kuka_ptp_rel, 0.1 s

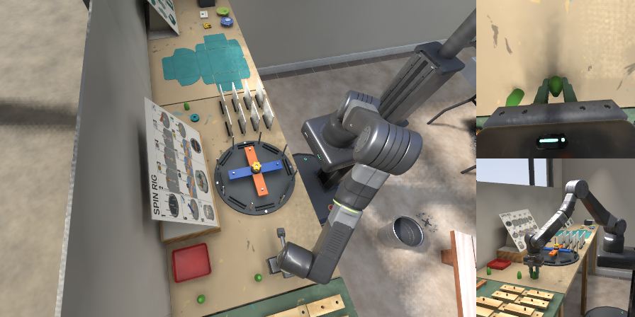R joints -48 62 66 0 52 142, 517 409 16, 0 0 -100, -100 7 0, 24. Torso joints 522. Base. Camera 692 405 917, -17 -45 -88, -95 31 2

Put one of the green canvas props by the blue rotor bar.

PTP_REL {A1 -0.03, A2 -0.96, A3 0.25, A4 0.00, A5 0.70, A6 0.03}
GRIP(12.9)
